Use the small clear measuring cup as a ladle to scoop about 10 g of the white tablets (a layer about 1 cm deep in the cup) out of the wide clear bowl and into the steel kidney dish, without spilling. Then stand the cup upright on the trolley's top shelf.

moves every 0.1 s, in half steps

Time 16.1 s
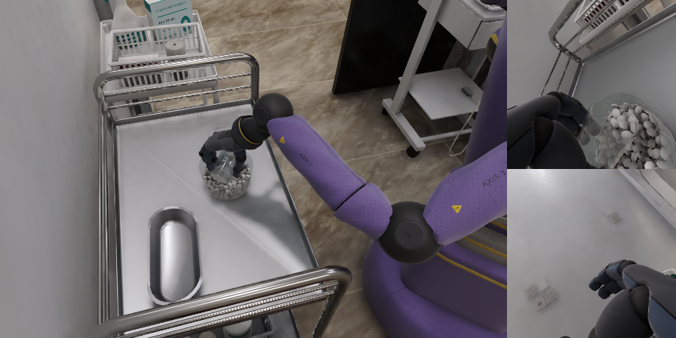C551 R594586448457503410417459538083t517489604i526592607m507592607e692624513 L489653376493598484590499457039t516490606i526435607m507435607e564621319

L498478490529500485500
L495478491531500486500
L497480492532500484500
L500478496532500484500
L500478496531498486500
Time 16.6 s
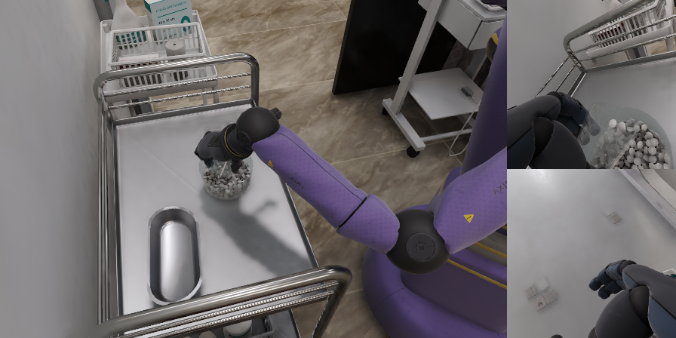C551 R594586448457503410417459538083t517489604i526592607m507592607e692624513 L489648375507599514590500457039t516490606i526435607m507435607e564619314

L500480496526498486500
L500484496520500490500
L501488498513500495500
L503494499505500498500
hold
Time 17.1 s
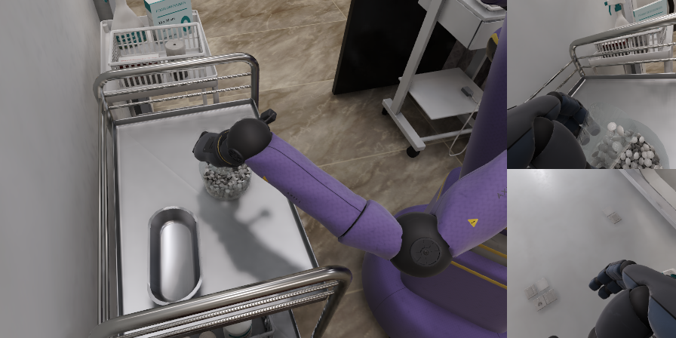C551 R594586448457503410417459538083t517489604i526592607m507592607e692624513 L489645375513595527590500457039t516490606i526435607m507435607e565619313

L502496501
hold
hold
hold
hold
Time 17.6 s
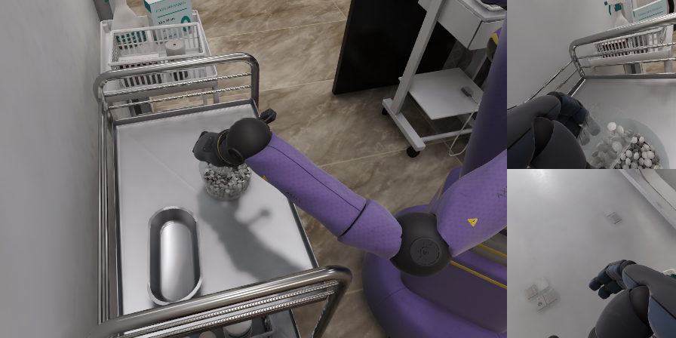C551 R594586448457503410417459538083t517489604i526592607m507592607e692624513 L489645375513595527590500457039t516490606i526435607m507435607e565619313

L498496486497498501500
L490496469493496501500
L481494447488492503500
L472492427484488506500
L467492414481486507500
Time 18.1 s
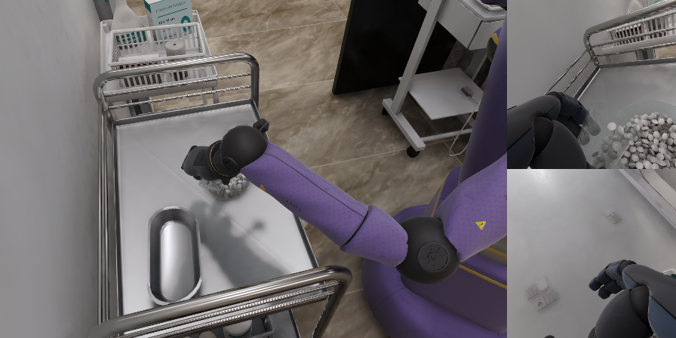C551 R594586448457503410417459538083t517489604i526592607m507592607e692624513 L483645362509598518593498464039t516490606i526435607m507435607e565616309

L466494411480486506500
L466496411480488506500
L466498411479488508500
L466502411481486509500
L466506411481486507500
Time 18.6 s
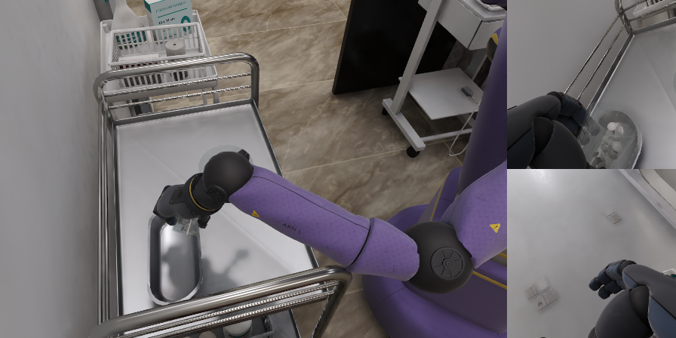C551 R594586448457503410417459538083t517489604i526592607m507592607e692624513 L474646337502600500597498476039t516490606i526435607m507435607e564611304

L466508411480486506500
L466508411479486508500
L470506422477488507500
L475508435475490506500
L485508462471494506500
